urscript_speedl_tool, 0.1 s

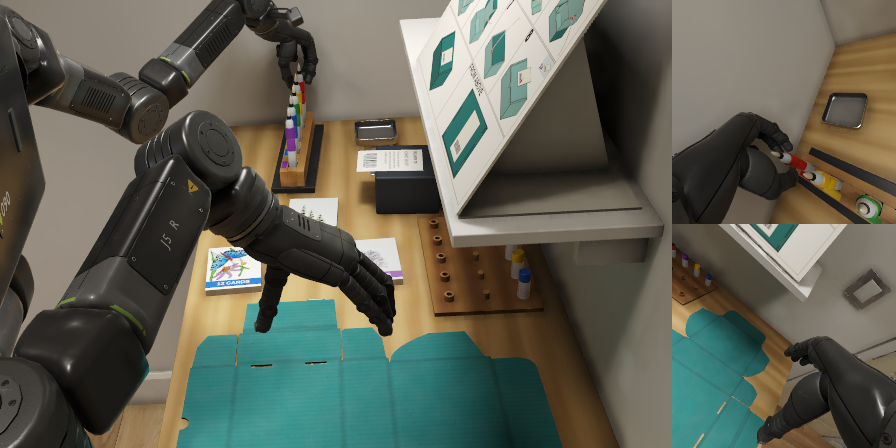R -40 545 682, 0 100 0, 100 0 9, 96, tips 15 -12 123, 21 106 124, 4 106 125, -13 107 122, -28 104 102. L -108 680 1594, 0 100 0, -64 0 -77, 24, tips 15 -27 124, 24 -67 126, 6 -66 125, -9 -40 62, -21 -38 56. Base. Camera 807, -3 54 84, 100 5 0

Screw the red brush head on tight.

speedl(in_tool([0.000, 0.000, 0.000, 0.00, 0.00, 0.00]), a=5) # right
rq_move(0) # right
set_thumb([0.000, 0.000, 0.000]) # right
set_index([0.000, 0.000, 0.000]) # right
set_middle([0.000, 0.000, 0.000]) # right
set_ring([0.000, 0.000, 0.000]) # right
set_little([0.000, 0.000, 0.000]) # right
speedl(in_tool([0.000, 0.000, 0.000, -0.02, -0.07, -1.76]), a=5) # left
rq_move(189) # left
set_thumb([0.000, 0.000, 0.000]) # left
set_index([0.000, 0.000, 0.000]) # left
set_middle([0.000, 0.000, 0.000]) # left
set_ring([0.000, 0.002, 0.011]) # left
set_little([0.000, 0.000, 0.000]) # left
set_base([0.000, 0.000, 0.00])
